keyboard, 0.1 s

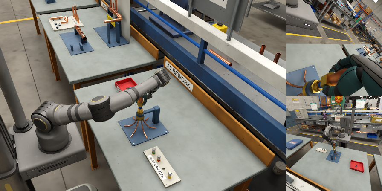R 9 829 978, 0 100 0, -79 0 61, 27, tips 13 18 104, 20 58 105, 5 58 105. Base. Camera 1024, 2 63 78, 100 -3 0

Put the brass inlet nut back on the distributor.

> f3 x15
